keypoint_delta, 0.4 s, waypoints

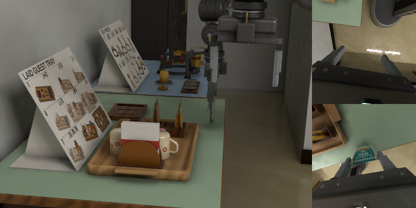R 198 434 1680, 0 100 0, 23 0 97, 77. L 181 222 1000, 0 100 0, 97 0 -25, 110. Base. Camera 546, 0 27 96, 100 -2 0

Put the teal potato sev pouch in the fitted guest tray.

R448493522468500523540498474 L500500500 B500500500
